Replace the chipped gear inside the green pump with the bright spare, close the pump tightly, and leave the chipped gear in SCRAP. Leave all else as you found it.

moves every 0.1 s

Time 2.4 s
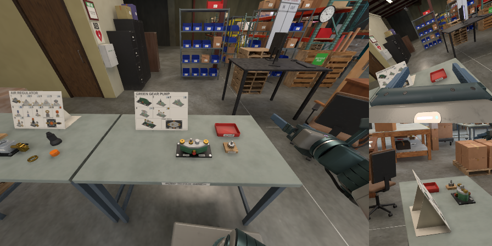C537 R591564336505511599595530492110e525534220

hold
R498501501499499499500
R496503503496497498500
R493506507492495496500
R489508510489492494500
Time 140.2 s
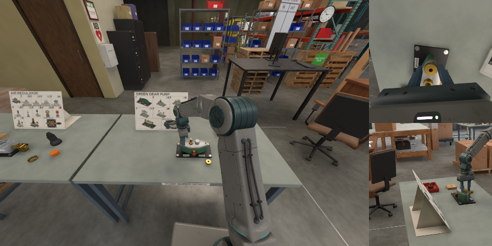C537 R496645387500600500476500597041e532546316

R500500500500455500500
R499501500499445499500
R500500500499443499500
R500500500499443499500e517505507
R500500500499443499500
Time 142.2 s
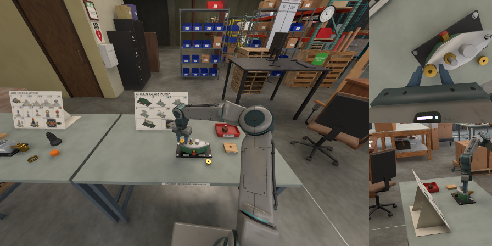C537 R496645387500600500593500464041e561564331

R499500500499447499484e511516509
R499500500499465500500
R500500500499489500500
R500500500500520500500
R501500500501544501492
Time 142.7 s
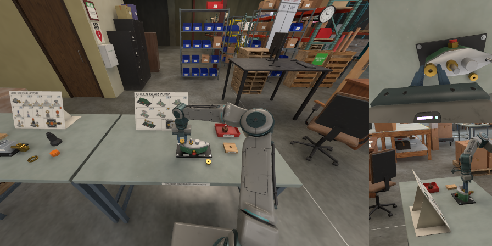C537 R495645387500600500599500484030e564568333

R501500500501556501500
R501500500501558501500
R501500500502558500500e488486492
R501500500502558500500
R501500500502558501500
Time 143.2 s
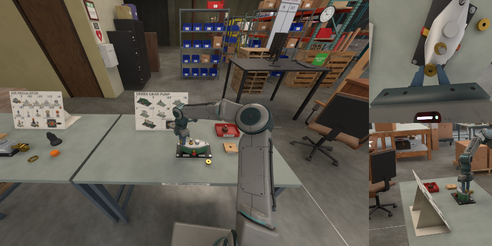C537 R495645387500600499536499407030e557560329

R501500500502558501500
R501499500502558501500
R502499500502558500500
R502499499502558500500
R502499499502558500500e486490491
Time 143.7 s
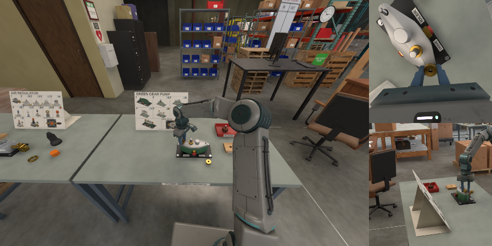C537 R495645387500600499446499416030e549553324

R502499499502558500500
R502499499502557500500
R502499499502557500500
R502498499501558500500
R502498499501558500500
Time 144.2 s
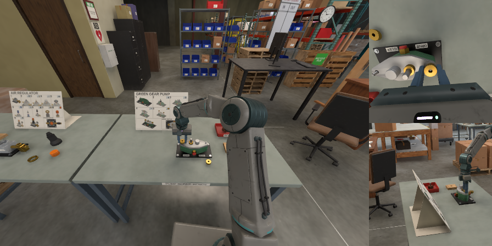C537 R495645387499600500401499515030e541549320

R502498499501558500500e486494493
R502498499501558500500
R502498499501558500500
R502498499502558500500
R502498499502554500500
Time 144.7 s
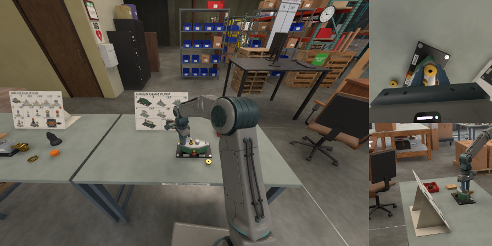C537 R495646387500600499463500593030e533547317

R502498499501534500500
R502498499501513500500
hold
hold
R501499499500500500500
hold
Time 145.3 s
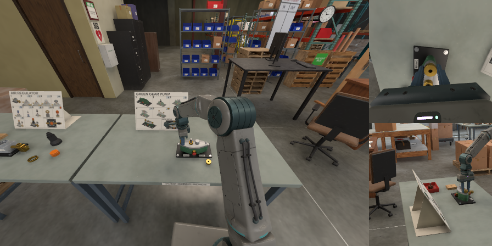C537 R495646387500600499483501599030e531546316

hold
hold
R500500500500500500500
hold
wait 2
R501499500500499500511
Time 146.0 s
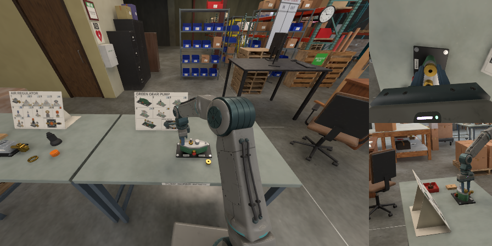C537 R495646387500600499483501599030e530547316

R501499499
R502498499501494500500
R501498499500475500500
R501499500499455499500
R501501501499445499500
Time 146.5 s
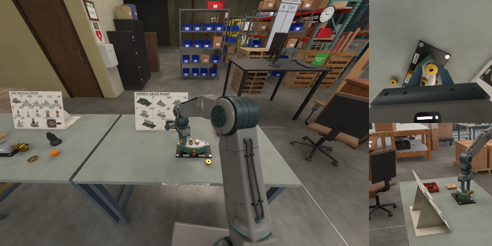C537 R496645387500600500443500582041e533546317

R500501500499443500500
R499500500499443500500e517504507
R500500500499443499500
R500500500499443499500
R500500500499443499500
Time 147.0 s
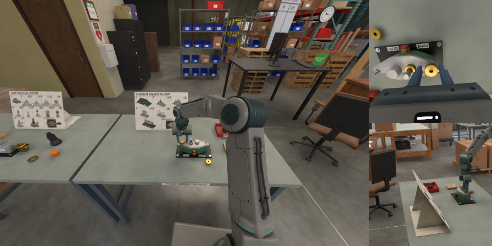C537 R495645387500600500400500492041e540549320

R500500500499443499500e517508508
R500501500498443499500
R500501500498443499500
R500500500499443500500
R500500500499443500500
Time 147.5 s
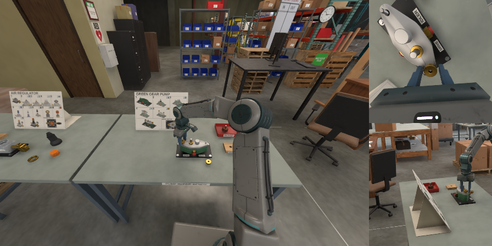C537 R496645387500600500456500410041e549552324

R500500500499443499500e516512510
R499500501499443499500
R500500500499443499500
R500500500499443499500
R500501500499443499500e515515510
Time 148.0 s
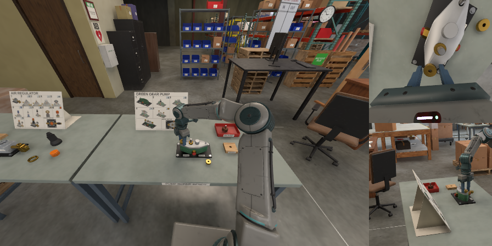C537 R495645387500600500555500416041e556558328

R500501500498443499500
R500501500498443499500
R499500500499443499500e513516509
R499500500499447500483
R501500500499466500500
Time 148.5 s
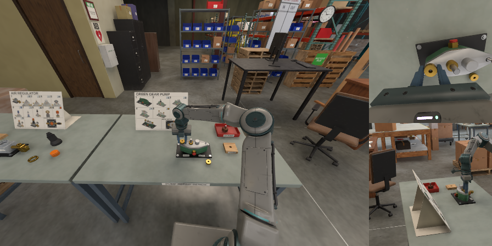C537 R495645387500600500600500499031e563567333

R501500500500489500500
R501500500501520500500
R501500500501544500500
R501500500501556500490e488486492
R501500500501558501500
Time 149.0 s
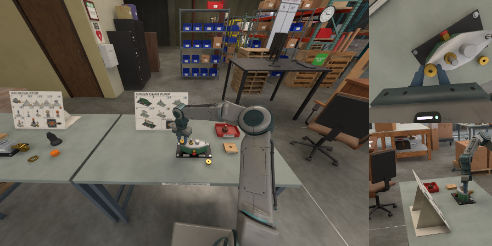C537 R495645387500600500584500446031e561564332

R501500500502558501500
R501500500502558501500
R501499500502558501500
R501499500502558500500e486487491
R501499500502558500500
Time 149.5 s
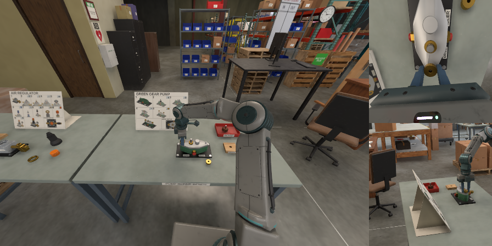C537 R495645387500600499496499400031e553556327

R502499500502558501500
R502499499502558501500
R502499499502558500500
R502499499502558500500
R502498499501558500500e485492492
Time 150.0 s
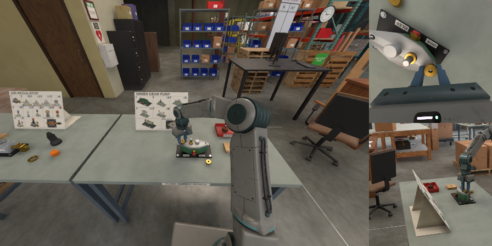C537 R495646387499600500411499454031e545551322

R502498499501558500500
R502498499501558500500
R502498499501558500500
R502498499501558500500
R502498499501559500500e487495493
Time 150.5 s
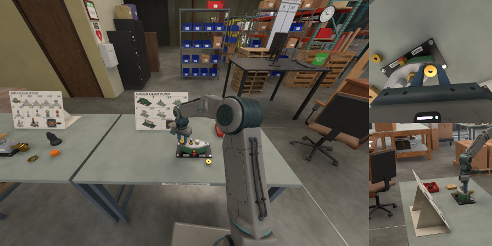C537 R495646387500600500415500553031e537548319

R502498499501559500500
R502497499501558500500
R502497499502554500500
R502497499502535500500
R502497499501514500500
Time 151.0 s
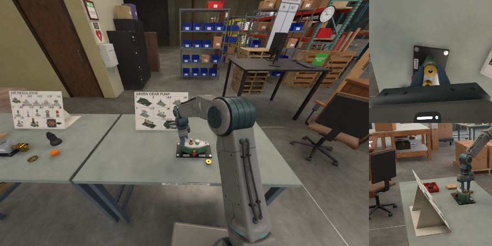C537 R495646387500600500482500598031e531546316

hold
hold
R501499499
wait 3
R500500500500500500500
hold
hold
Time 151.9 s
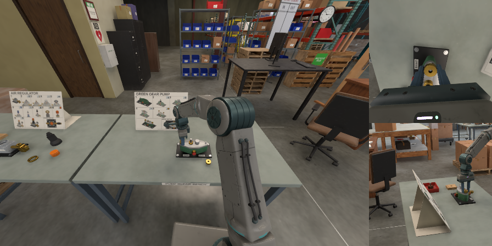C537 R495646387500600500483500599031e530546316

hold
R502499499500499500510
R502498499500494500500
R502498499500475500500
R500499500500455500500
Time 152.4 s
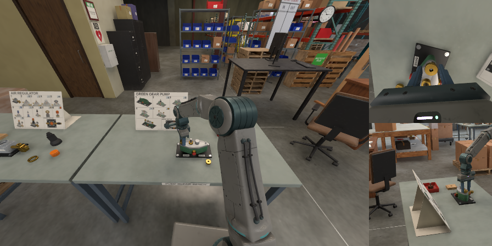C537 R496645387500600500460500592041e531546316

R500500500499445499500
R500500500499443499500
R500500500499443499500e516505507
R501500500499443499500
R501500501499443499500
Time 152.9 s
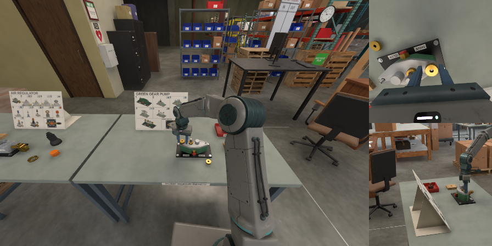C537 R496645387500600500403500523041e539548319

R499500500498443500500
R499500500498443500500
R500501500499443499500e517508509
R500501500499443499500
R500500500499443499500
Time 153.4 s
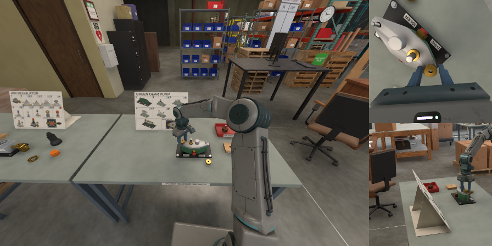C537 R495645387500600500438500421041e547552323

R500500501499443499500
R500500500499443499500
R500501500499443500500e517512509
R500501500498443499500
R500500500499444499500
